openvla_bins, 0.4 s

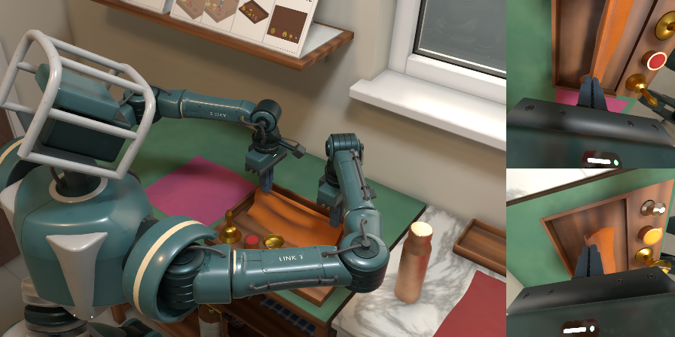R 195 123 1308, 2 80 60, -63 47 -62, 2. L 34 46 1405, 1 80 60, -62 48 -63, 2. Base. Camera 983, -2 -80 -60

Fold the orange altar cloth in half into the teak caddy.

139 144 159 128 128 128 1 141 144 159 128 128 128 13 128 128 128
